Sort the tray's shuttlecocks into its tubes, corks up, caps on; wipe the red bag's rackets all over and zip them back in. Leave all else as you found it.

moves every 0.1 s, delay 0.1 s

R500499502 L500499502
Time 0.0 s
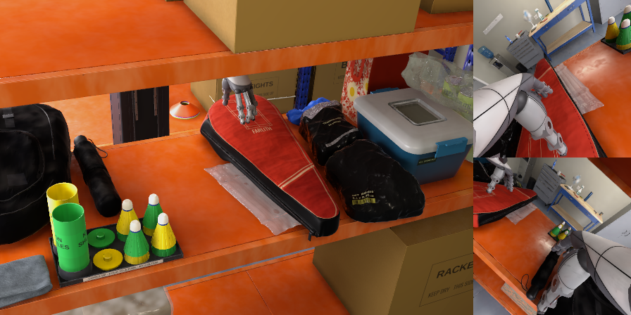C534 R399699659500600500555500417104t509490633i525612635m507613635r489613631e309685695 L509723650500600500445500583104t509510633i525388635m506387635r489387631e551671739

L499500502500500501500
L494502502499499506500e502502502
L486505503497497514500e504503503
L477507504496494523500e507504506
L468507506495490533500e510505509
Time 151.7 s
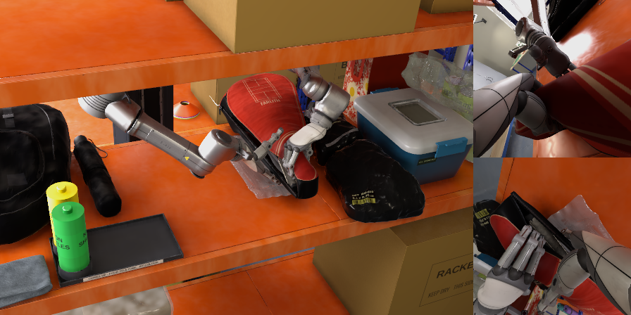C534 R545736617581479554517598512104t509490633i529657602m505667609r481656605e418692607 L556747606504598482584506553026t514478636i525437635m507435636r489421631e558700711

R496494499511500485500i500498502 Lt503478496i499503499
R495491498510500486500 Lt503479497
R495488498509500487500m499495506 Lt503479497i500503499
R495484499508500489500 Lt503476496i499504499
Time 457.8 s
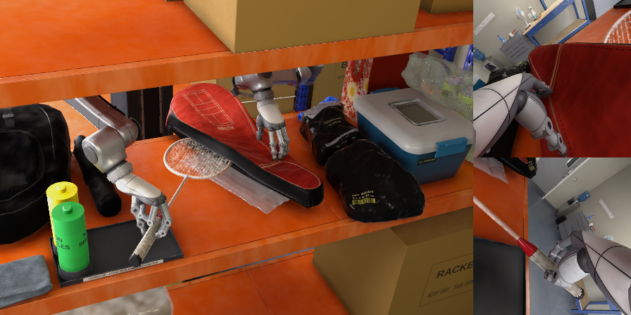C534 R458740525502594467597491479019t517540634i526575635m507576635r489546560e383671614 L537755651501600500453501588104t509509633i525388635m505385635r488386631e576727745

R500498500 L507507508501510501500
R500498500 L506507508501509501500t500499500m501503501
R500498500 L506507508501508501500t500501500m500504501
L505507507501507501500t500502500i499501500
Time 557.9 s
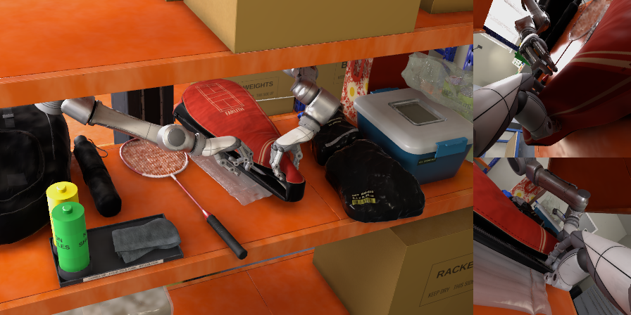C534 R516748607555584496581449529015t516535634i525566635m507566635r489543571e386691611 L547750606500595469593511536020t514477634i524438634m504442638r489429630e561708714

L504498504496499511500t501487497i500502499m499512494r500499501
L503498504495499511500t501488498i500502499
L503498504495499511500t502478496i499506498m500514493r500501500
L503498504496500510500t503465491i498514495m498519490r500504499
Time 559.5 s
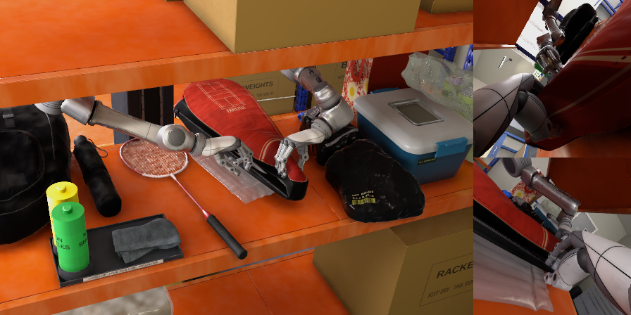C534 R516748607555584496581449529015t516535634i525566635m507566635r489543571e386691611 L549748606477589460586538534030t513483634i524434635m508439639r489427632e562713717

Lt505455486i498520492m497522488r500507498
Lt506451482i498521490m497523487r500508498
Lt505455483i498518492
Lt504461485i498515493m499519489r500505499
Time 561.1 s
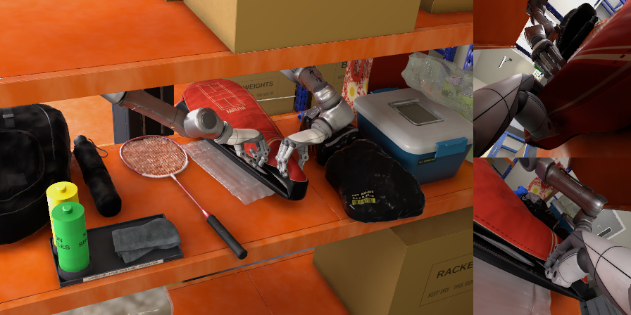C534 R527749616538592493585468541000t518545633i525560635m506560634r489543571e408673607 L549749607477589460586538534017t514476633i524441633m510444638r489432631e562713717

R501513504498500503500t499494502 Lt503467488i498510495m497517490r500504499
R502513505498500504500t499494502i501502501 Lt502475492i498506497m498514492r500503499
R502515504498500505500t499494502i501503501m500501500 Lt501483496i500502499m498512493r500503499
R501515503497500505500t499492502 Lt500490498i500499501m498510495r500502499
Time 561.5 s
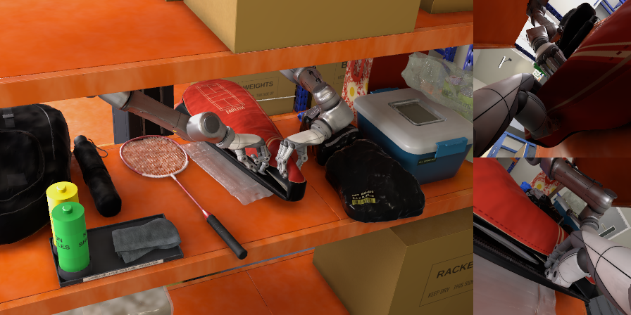C534 R528754616535593492586472542000t518544633i525559635m507561635r489544572e411675607 L549749607477589460586537534013t515472633i524442632m508444638r489431631e562714717

R501512502t498490502i500504501 Lt500493499i501497501m497510495r499502499
Rt498489502i500504501 Lt500493499i500498500m499511494r499502499
Rt498489503m500503501 Lt501490499m499512494
Rt498488503i501504501 Lt502481497i499505498m499514492
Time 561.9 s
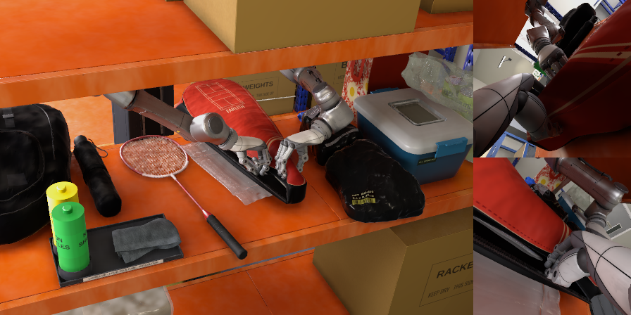C534 R528756616531595490587476543000t518544633i525560635m507560635r489544572e414674607 L549749607477589460586537534029t513483634i525435635m507440640r489428632e562713717

Rt498488503i501505501 Lt503468493i499512496m499518490r500505499
Rt498488502 Lt505453485i498519492m498523487r500507498
Rt498488502m501504501 Lt506450482i498519491m497524486r500507498
Rt498487502i501505502 Lt505455483i498516492r500507498
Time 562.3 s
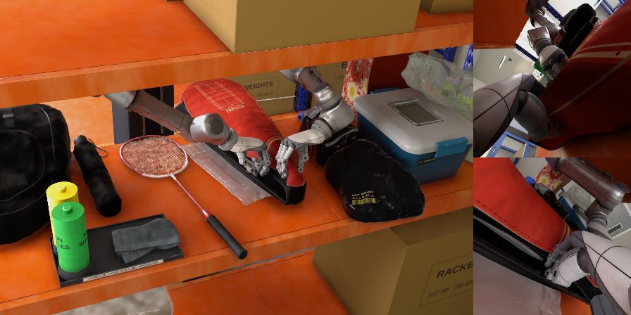C534 R529757617531595490587476543003t517542634i525561635m506561635r489544572e414674607 L549749607477589460586538534022t514479634i524440633m509440640r489429632e562713716

Lt504464487i498511495m498520489
Rt498488502 Lt502473491i498507497m498517490
R499503501 Lt501481495i498503499m499515492r500503499
Rt498488502 Lt500488497i499499500m499513493r500502499
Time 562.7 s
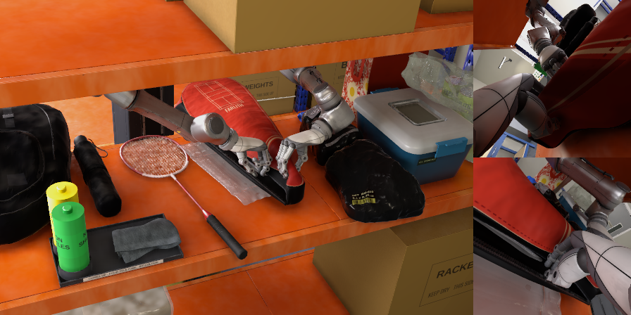C534 R529757617530595490587477543006t517540634i526562636m507562635r489544572e414674607 L549749606476588460586538533011t515471633i524443632m507443639r489432631e562713716

Ri501504500m500503501 L499498502t500493498i500497501m497511494
Lt500493499i501497501m499511494r500502499
Rt498488502 Lt501491499i501497501m499511494r500502499
Ri501504501 Lt501485498i500500501m499513494
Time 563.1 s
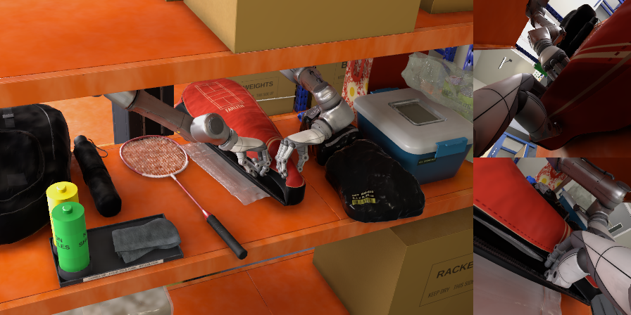C534 R528757617530595489587477543006t517540634i526561635m507561635r489544572e414674607 L549749606476588460586538533028t513483634i524438634m508439640r489430632e562713716

Rm500503501 Lt502474496i499505498m498516492
Lt504462491i498512495m497520490r500505498
Lt505453485i498517492m496523488r500507498
Rt498488502 Lt505456485
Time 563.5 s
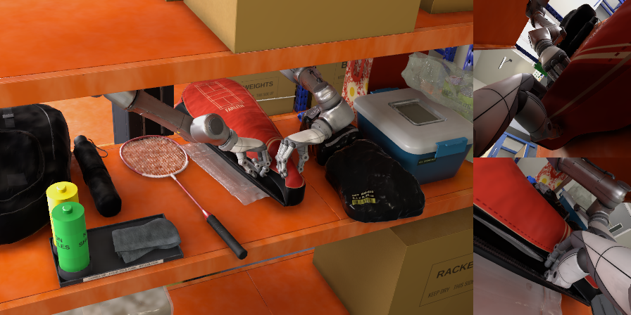C534 R528757617530595489587477543006t517539634i526561635m507562635r489544572e414675607 L549749606477588460586538533025t513481634i524440633m509440640r489430631e562713716

Lt504463487i499511495r500505499
Ri501505502 Lt502471491i499507497m497517491
Rm500503501 Lt501478494i499504498m497515492r500503499
Rt498490501 Lt501485497i499500500m499513493
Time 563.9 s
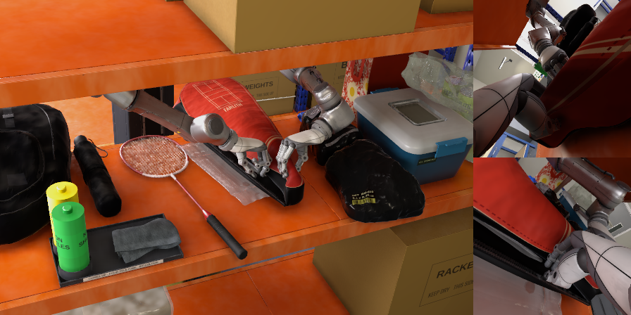C534 R528757617530595489587477543007t516538635i526561635m507562635r489544572e414675607 L549749606476588459586538533012t515472633i524443632m507443639r489432631e562713717

Ri501505501 Lt500490498i500498501m501511494r500502500
Lt500492498i500497501m497511494r499501500
Rm500502501 Lt501491499i500497501m498511495
Rt498491502i501506501 Lt501488498m499512494r500503499
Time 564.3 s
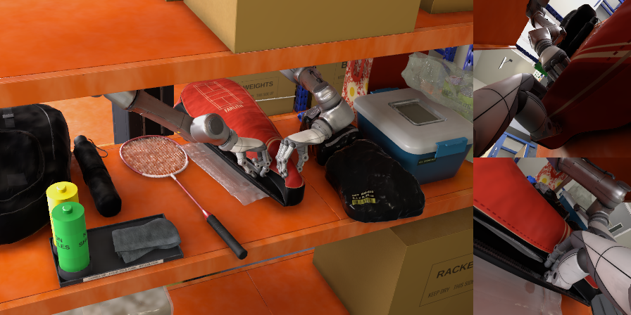C534 R528757617530595489587477543007t516538634i526561636m507562635r489544572e414674607 L549749607476588459586538533026t513482634i524439634m507440640r489430632e562713717

Lt502480497i500502499m499515493
Rm500503501 Lt503472495i499507497m498517491r500504499
R499494501501500499500t499492501 Lt501480498i500498500m499506495r500497500
R496485500501500498500 Lt498502502i501475505m500478500r500479502
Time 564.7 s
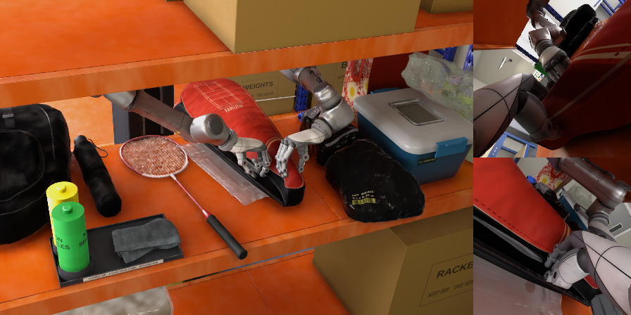C534 R528758617530595489587477543007t516538635i526561635m507562636r489544572e414675607 L549749607476588459586538533029t513484634i524438634m508439640r489430632e562713717

R493478499502500496500 Lt496521500i501457503m500459498r500469501
R491476498502500496500t499495501i500506502 Lt496523499i500460499m498461495r500467498
R484477494503500495500t499497501 Lt497518497i499471494m497472492r500479497
R475479490503500494500t501503500m501502501 Lt499508498i500491497m499487496
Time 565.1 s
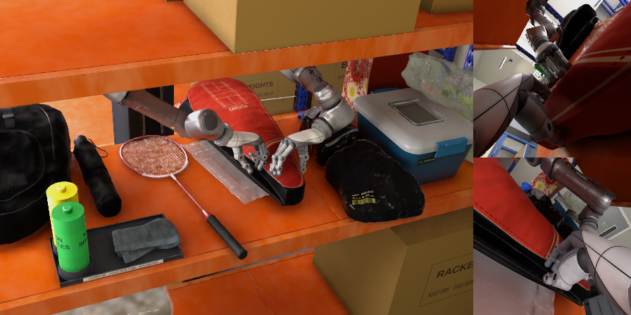C534 R525750615534594491586472542014t515532635i526561635m506562636r489544572e409670608 L549749607476588459586538534089t510505634i525398637m507401638r489401633e562713717

R466482485504500493500t501507499i501505501m500499499 Li500500499m500497500
R461484483504500493500t501507499i500499500m500498499 Lt500498500i500504501m501502501r500499500
R466486485504500494500t501505499i500496499 Lt501495501i500502501
R475490490503500495500i500495499
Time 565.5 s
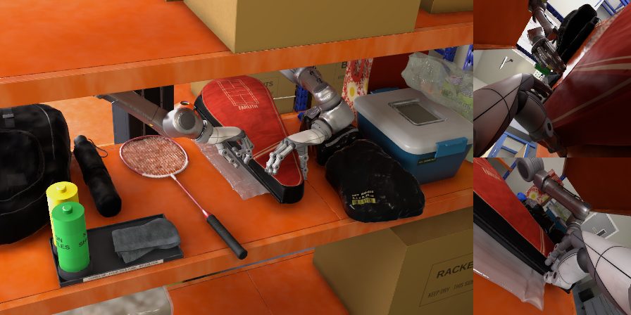C534 R513742610543590496583462540012t516537635i526567637m507563636r489544572e394665611 L549749606476588459586539534104t509512632i525390635m506389635r489390631e562714717

R487494495i500497499m500499500 Lt500496501
hold
R500499502
R500500502500500500500 Lt500498501
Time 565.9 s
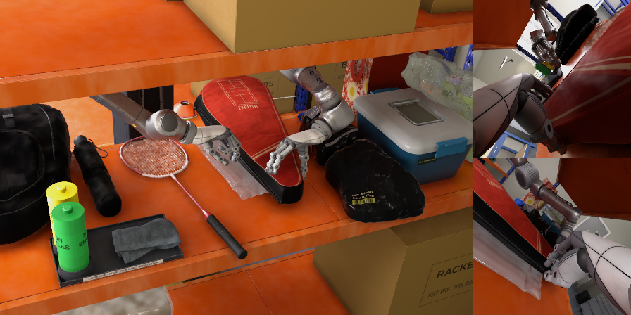C534 R506740607548588498581457539007t517539634i526562636m507562635r489544572e388664613 L549749606476588459586539534101t509508633i525390635m507390635r489390631e562714717

hold
Lt500498501
hold
hold
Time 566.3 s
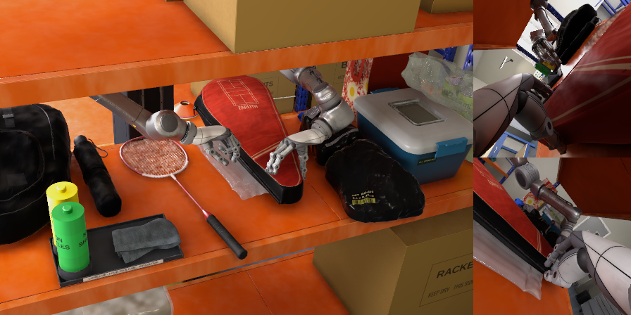C534 R506740607548588498581457539006t517539634i526562636m507562635r489544572e388664613 L549749606476588459586539534101t509508634i525390635m507390635r489390631e562714717

L498495501502499497500
L495490500506497493500
L493485498508496490500t500498500
L493484498509495489500
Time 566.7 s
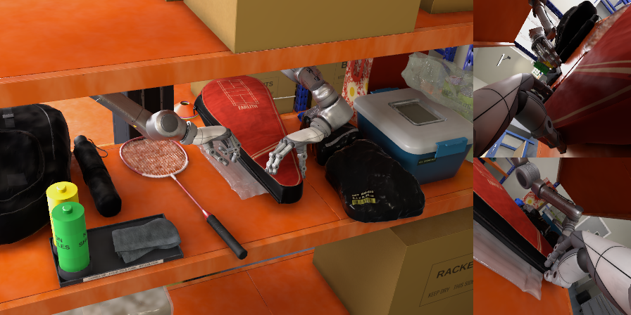C534 R506740607548588498581457539006t517539634i526562636m507562635r489544572e388664613 L548747606481591462587533537100t509506634i525391635m507390635r489390631e562712717

L491485502510494491500e501478494
L487487508509494493500t500501499
L484490514508493496500t500501500
L482493518506492499500
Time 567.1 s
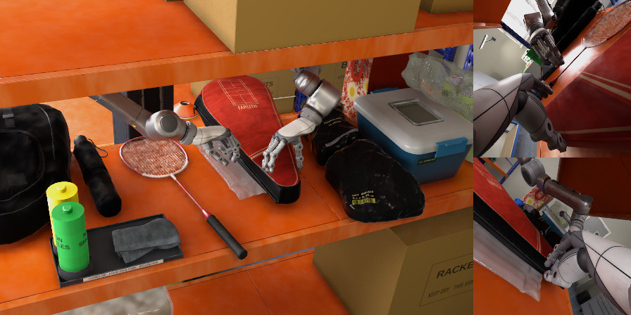C534 R506740607548588498581457539006t517539634i526562636m507562635r489544572e388664613 L545742607497597474587515547099t509506634i525391635m507390635r489390631e564704716

L483496519505493501500t500501500
L485497517504495501500
L490498511502497501500
hold
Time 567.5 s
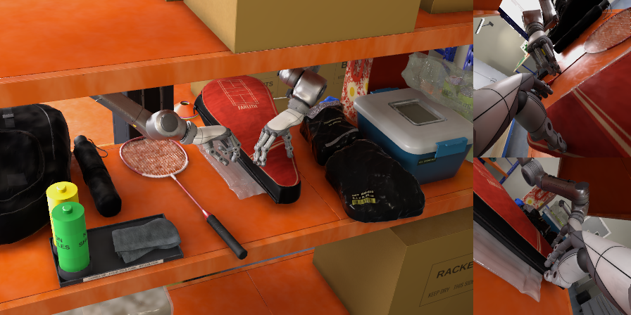C534 R506740607548588498581457539006t517539634i526562636m507562635r489544572e388664613 L538740614500598482582510557100t509507634i525391635m507390635r489390631e569705721

hold
hold
L497500505500506500500
L494503508500512500500
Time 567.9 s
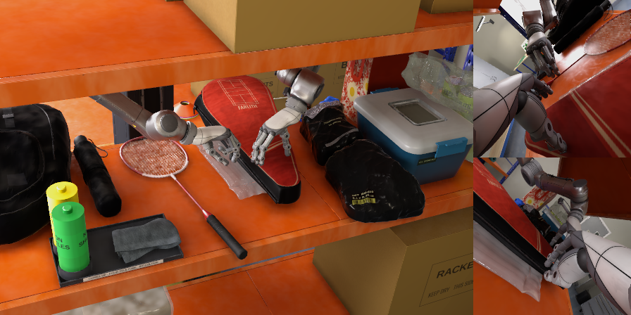C534 R506740607548588498581457539006t517539634i526562636m507562635r489544572e388664613 L538740615500598482581511558100t509507634i525391635m507390635r489390631e570705722

L494508508500512500500
L495513507500510500500
L497518505
L499520503500502501500
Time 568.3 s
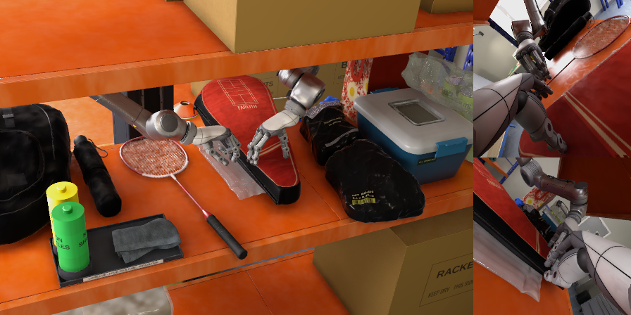C534 R506740607548588498581457539006t517539634i526562636m507562635r489544572e388664613 L535743618497598482589510544101t509508633i525391635m507390635r489390631e568707721

L500522502
L500524502t500497501
R500499501 L501525502
L501526502t501495501e496512500
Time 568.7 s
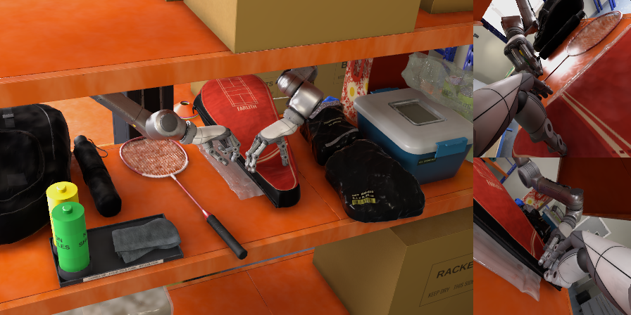C534 R506740607548588498581457539006t517539634i526562636m507562635r489544572e388664613 L535751618498598483590510542103t509510633i525391635m507390635r489390631e567711721

L501527503t501493502
L501526503t501492502
L501521502t501490503
L502516502500499504500t502489503
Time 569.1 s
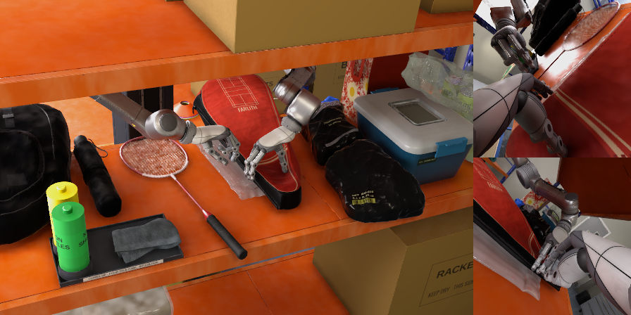C534 R505740607548588498581457539006t517539634i526562636m507562635r489544572e388664613 L535757618500598483591507542104t508513632i525391635m507390635r489390631e566713721

Lt502487503
Lt502486504
Lt502485504
Lt502487503i500502500m500503500r500502500
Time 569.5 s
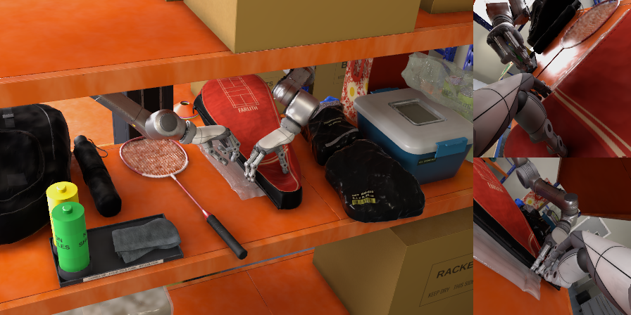C534 R506740607548588498581457539006t517539634i526562636m507562635r489544572e388664613 L535758618502599483590505542104t508513632i525391635m507390635r489390631e566713720

L500513502t502488502i500506500m500506500r500506500
L498513501t502487501i500508500m500509500r500509500
L498513501t502484502i500510500m500510501r500510500
L497513501t503483502i500510500m500511500r500510500
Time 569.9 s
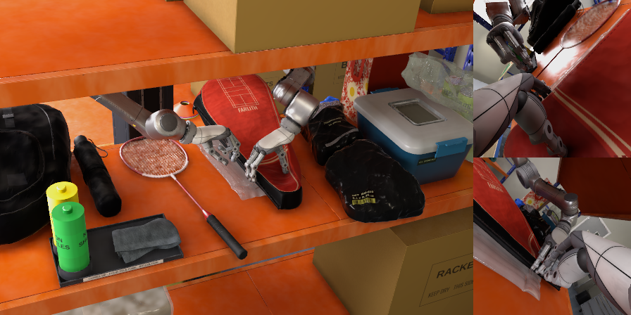C534 R506740607548588498581457539006t517539634i526562636m507562635r489544572e388664613 L535758618502599484590505543098t509511632i525397635m507396635r489396631e566713720

L497513500t502485501i500511500m500511500r500511500
L497512500t502486501i500505500m500505500r500505500
L498510500t500497500i500501500m499500500r500506500
L499508500t501489501i500505500m500502500r500506500
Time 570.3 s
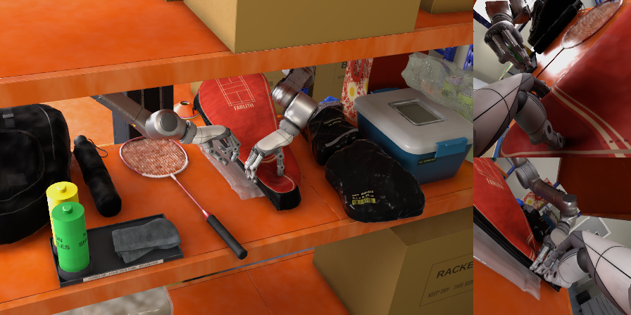C534 R506740607548588498581457539006t517539634i526562636m507562635r489544572e388664613 L534760617501599484590507543077t510500633i525405635m507408635r489406631e565714720

L498508500t501489501
L498508500t501488501
L498508500t501489501r500505500
L498508500t501488501
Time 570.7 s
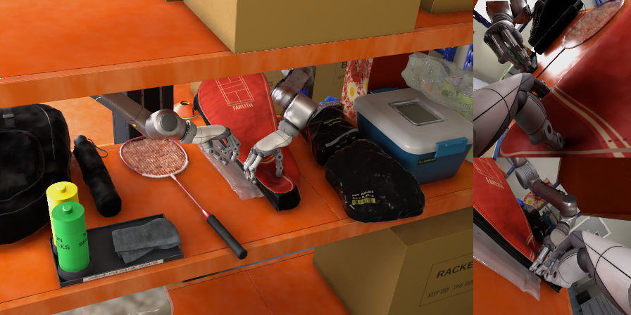C534 R506739607548588498581457539006t517539634i526562636m507562635r489544572e388664613 L533760617500599484590507543077t510501633i524407635m507409635r489408631e565714720

Lt501488501i500504501m500501500
Lt501486501
Lt501485501i500505500m500502500
L500508501t501484501i500506500
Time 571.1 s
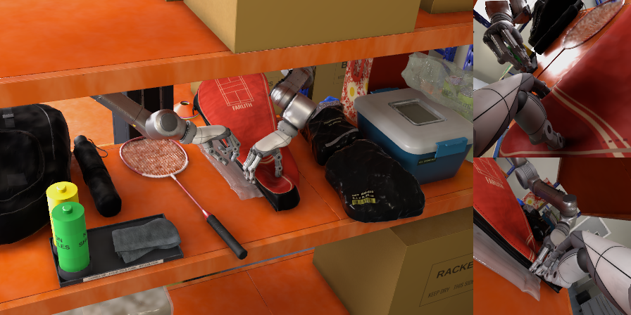C534 R506740607548588498581457539006t517539634i526562636m507562635r489544572e388664613 L532760617500599484590507543076t510501633i524407636m507410635r489409631e564714720

Lt501482501i500506500
Lt501488501i500503500r500504500
Lt501488501
Lt501488501
L500508501t501488501
L500508500t501488501
Lt501488501
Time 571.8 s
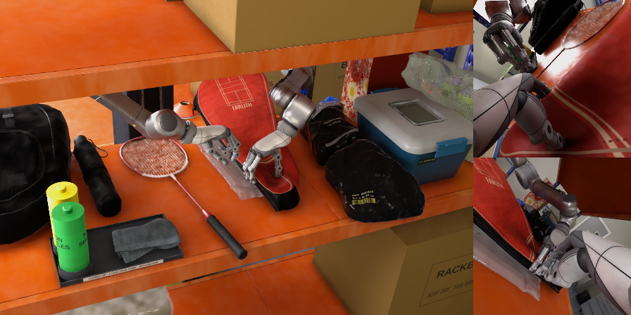C534 R506740607548588498581457539006t517539634i526562636m507562635r489544572e388664613 L532760617500599484590507543075t510501633i524408635m507411635r489409631e564714719

L500508499499500504500t501487501
L501508498t501487501
L502508497499499504500t501487501
L503508496t501486501i500504500
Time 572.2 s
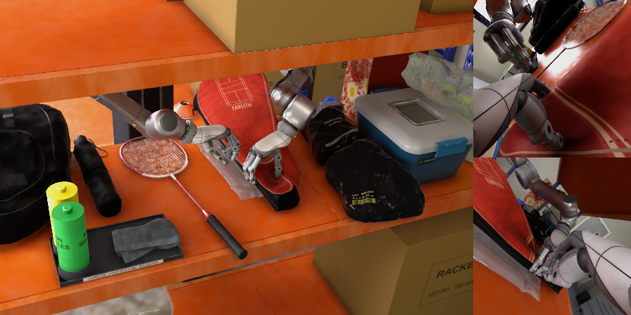C534 R506739607548588498581457539006t517539634i526562636m507562635r489544572e388664613 L532760616500599484590507544075t510501633i525408635m507411635r489409631e564714719

L504508495498499503500t501485501
L504508495498499503500t501483501i500505500m500501500
L505508494t501482500i500506500m500502499r500504500
L506508494498499504500t501481500i499506500
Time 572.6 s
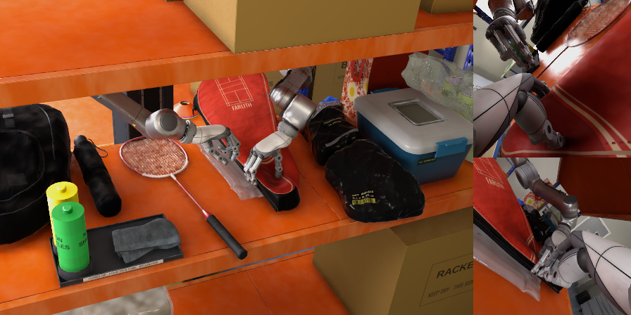C534 R506739607548588498581457539006t517539634i526562636m507562635r489544572e388664613 L533759615500599484588507546073t510500633i525410635m507411635r489409631e563714718

L506509493t501484501i499505500m500502500r500505500
L505509496499499503500t501486500r500501500
L505508498499499503500t501485500i500506500m500502500r500501500
L506508498499499503500t501484500
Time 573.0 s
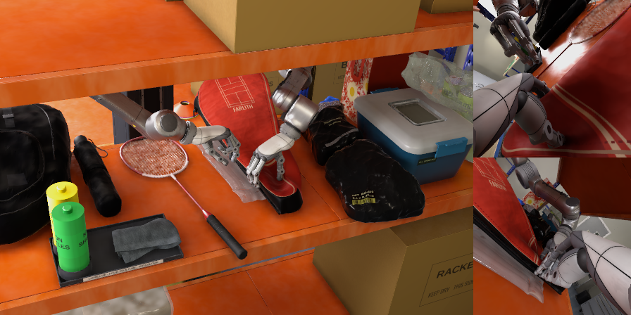C534 R506740607548588498581457539006t517539634i526562636m507562635r489544572e388664613 L534759612501599484587507548070t511497633i525410635m507412635r489409632e562713717

L506509498499499504500t501483500i500508500m500503500
L505509498499499503500t501481500m500504500
L505509499499499503500t501480500i499509500
L505509499499499503500t501479500i499510500m500505500
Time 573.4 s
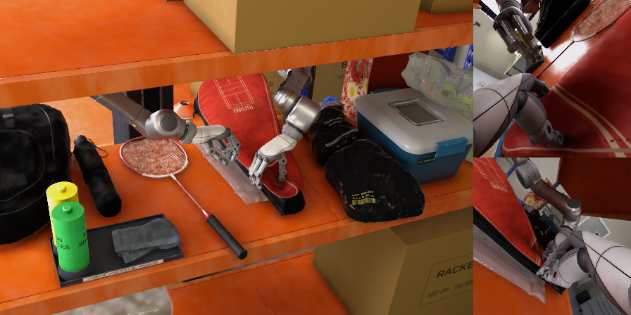C534 R506740607548588498581457539006t517539634i526562636m507562635r489544572e388664613 L536759611501599484586507550068t511496633i525410635m507413635r489408632e561712716

Lt501478499m500505499
Lt502477499i499511499
L502509501t502475499i499512499m500506499
Lt501478499i499511499
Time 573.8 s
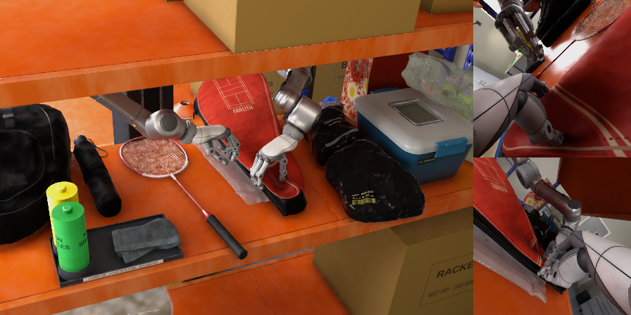C534 R506740607548588498581457539006t517539634i526562636m507562635r489544572e388664613 L537759610501599484586507550065t511494633i525411635m507414635r489408632e561712715

Lt501485500i500507500m500503500
Lt501490500i500505500m500502500r500501500
Lt501490500
L502506502t500494501i500500501m500496501r499497500
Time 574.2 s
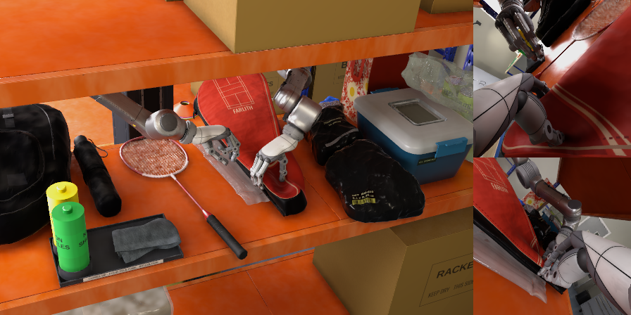C534 R506740607548588498581457539006t517539634i526562636m507562635r489544572e388664613 L537759610501599484586507551066t511495633i525411635m507414635r489409632e561712715

L502503502t499503501i500490501m500487501r499490500
L502501502t498509500i500484500m500481500r500486500
L502500502t499508500i500487499m500484499r500488499
L502499502t499508500i499491499
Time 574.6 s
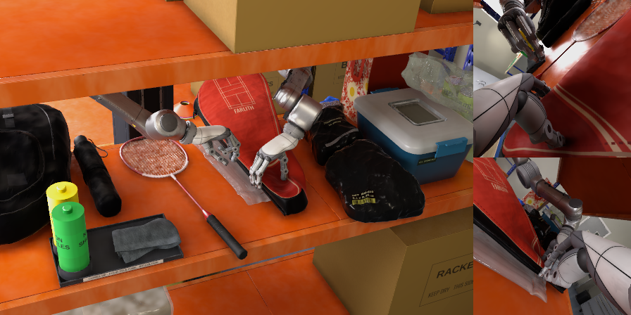C534 R506740607548588498581457539006t517539634i526562636m507562635r489544572e388664613 L537758610501599484586507550086t510500634i525397636m507398636r489397632e561711715

L501499502t499506500i500497500m500497500
L501498502499499503500i500501500
L501496502i500502500
L501491502
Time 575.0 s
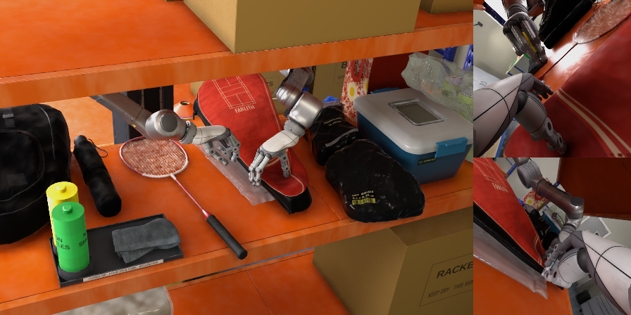C534 R506740607548588498581457539006t517539634i526562636m507562635r489544572e388664613 L537755610500599484586508551098t509508634i525393635m507393635r489392631e562710716

L501487502t500499500
L501484501499500502500t500498500
L502482500t500497500
L503480497e498485494
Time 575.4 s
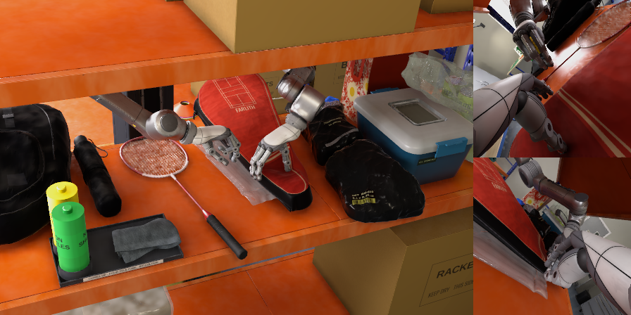C534 R506740607548588498581457539006t517539634i526562636m507562635r489544572e388664613 L537749610499599483586509551099t509508633i525393635m507393635r489392631e563708716

L504479494t501495500
L505479492t501494501
L505481492t501495501
L504487496
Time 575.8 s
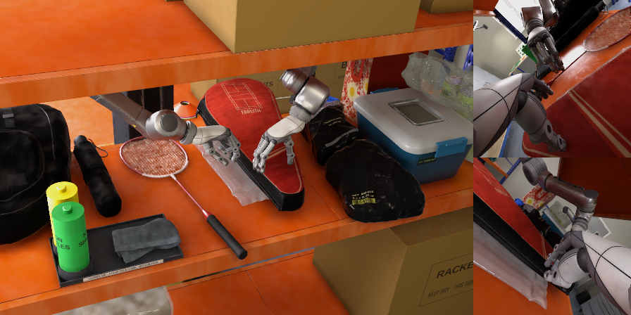C534 R506740607548588498581457539006t517539634i526562636m507562635r489544572e388664613 L539741607498599483586510551095t510504633i525393635m507393635r489392631e561702713

Lt500501500
hold
hold
L502500499498501500500t500502500i500499500m500499500r500499500
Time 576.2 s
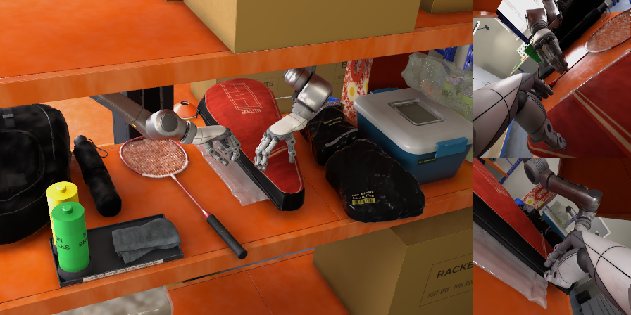C534 R506740607548588498581457539006t517539634i526562636m507562635r489544572e388664613 L540739606498599483586510551095t510504634i525393635m507393635r489392631e560699711

L505500496496502500500t499505500i500496500m500496500r500496500
L506500495495502500500t499508499i500493499m500492499r500492499
L506499495496502499500t499509496i500491496m500490496r500490497
L507499495496502499500t499510495i500490495m500489495r500489495
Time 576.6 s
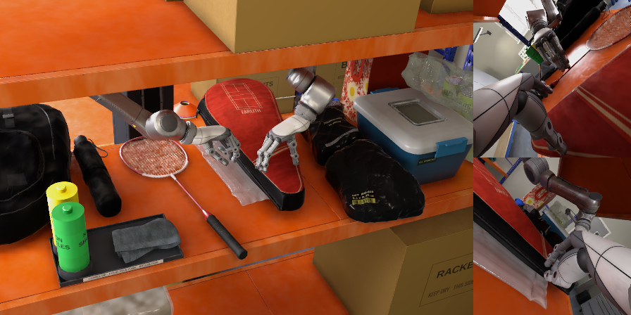C534 R506740607548588498581457539006t517539634i526562636m507562635r489544572e388664613 L542739603497598478587513548104t509510633i525387635m507387635r489386631e559700710

L506499495495502500500t499512494i500488493m500489494r500490494
L506499495495502500500t498512495i500488492m500489493r500491494
L506500495495502499500t499510496i500491493m500492493r500491494
L506501495496502499500
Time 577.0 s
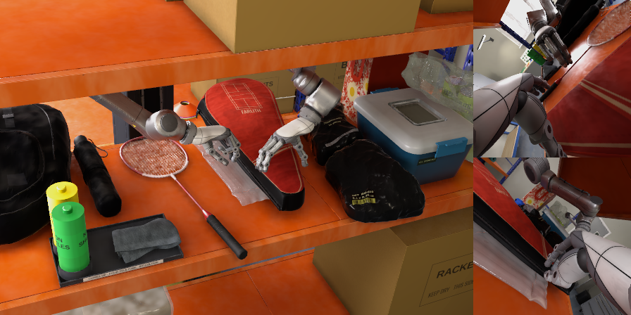C534 R506740607548588498581457539006t517539634i526562636m507562635r489544572e388664613 L545739600497596472588516544104t507524626i525373626m507373627r489374623e557699708

L505505497497502500500
L503512499498501500500
L501519501
L499523502499500499500
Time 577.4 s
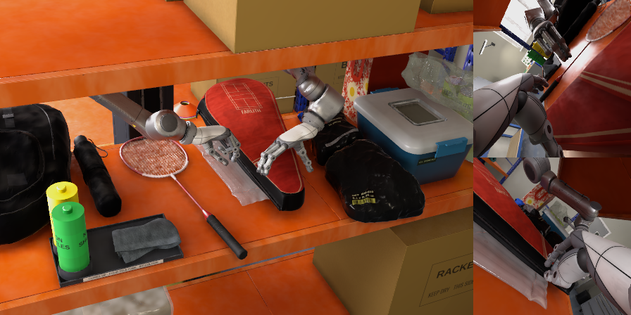C534 R506740607548588498581457539006t517539634i526562636m507562635r489544572e388664613 L546743597496595468589518541104t507528625i525370623m507370623r488369620e553699706

L499524503
L499522503
L499518503
L499511503
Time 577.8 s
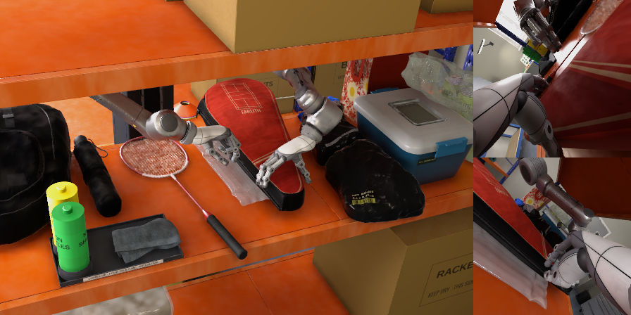C534 R506740607548588498581457539006t517539634i526562636m507562635r489544572e388664613 L547753597497595468589517541104t507529625i525370623m507370623r488369620e551704705

hold
hold
hold
Lt501496502i500503503m500502503r500505503
Lt501492502i500507505m500506505r500509506
